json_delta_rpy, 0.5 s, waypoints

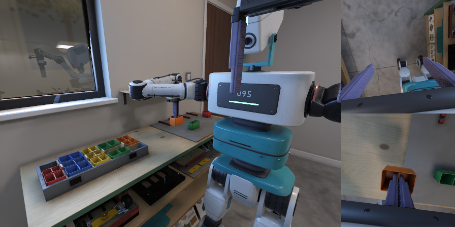R -26 -484 140, 0 0 -100, -100 -1 0, 2. L 414 150 413, 0 0 -100, 0 -100 0, 128. Base. Camera 710 204 443, -68 -68 -26, -71 71 -2

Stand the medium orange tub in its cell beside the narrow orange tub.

{"right": {"position": {"x": 194.5, "y": 0.2, "z": 4.4}, "rotation": {"roll": 0.1, "pitch": -0.3, "yaw": 0.0}, "grip": 0.00}, "left": {"position": {"x": 0.0, "y": 0.1, "z": 0.1}, "rotation": {"roll": -0.1, "pitch": 0.0, "yaw": 0.0}}, "base": {"forward": 0.1, "left": 0.0, "turn_left": 0.0}}
